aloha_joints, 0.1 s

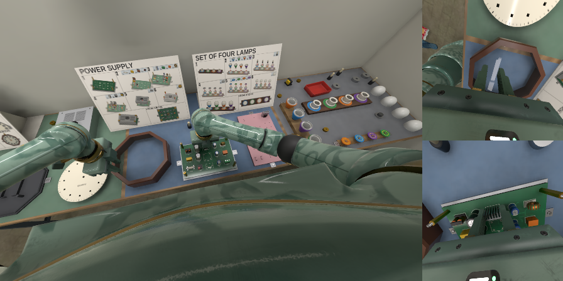R joints 35 14 -63 93 69 -114 100, 383 -44 31, 7 0 -100, -1 -100 -1, 31. L joints 40 66 -63 122 90 -98 -6, 328 305 111, -1 1 -100, 100 1 -1, 23. Torso joints 423. Base. Camera 101 -13 628, 44 -9 -89, -21 -98 0
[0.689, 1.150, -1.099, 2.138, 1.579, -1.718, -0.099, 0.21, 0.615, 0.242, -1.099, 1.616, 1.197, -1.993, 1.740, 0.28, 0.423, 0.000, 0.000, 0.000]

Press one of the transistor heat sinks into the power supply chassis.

[0.690, 1.148, -1.099, 2.135, 1.579, -1.718, -0.100, 0.21, 0.611, 0.238, -1.103, 1.595, 1.178, -1.965, 1.718, 0.18, 0.423, 0.000, 0.000, 0.000]
